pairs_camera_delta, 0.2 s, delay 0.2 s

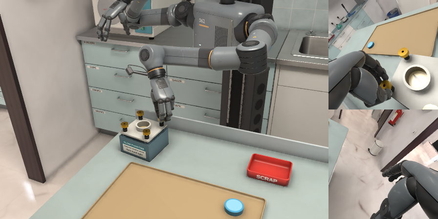R -202 -312 1363, 3 87 48, -78 32 -53, 96, tips 17 -13 122, 29 106 123, 6 107 125, -18 107 121. L -12 23 1163, 3 87 49, -42 -43 80, 18, tips 18 -31 123, 25 -65 124, 6 -66 125, -13 -42 57. Base. Camera 1570, -3 -87 -49

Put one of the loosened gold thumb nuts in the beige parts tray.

R: position x=+0 y=+0 z=+0 thumb thumb_x=+0 thumb_y=+0 thumb_z=+0 | L: position x=-3 y=+8 z=-56 rotation rx=+1.2 ry=+17.5 rz=+9.6 grip=-15 thumb thumb_x=-1 thumb_y=-13 thumb_z=-4 index index_x=+0 index_y=+6 index_z=-1 middle middle_x=+0 middle_y=+7 middle_z=-3 ring ring_x=+0 ring_y=-1 ring_z=+0 | base forward=+0 left=+0 turn_left=+0.0
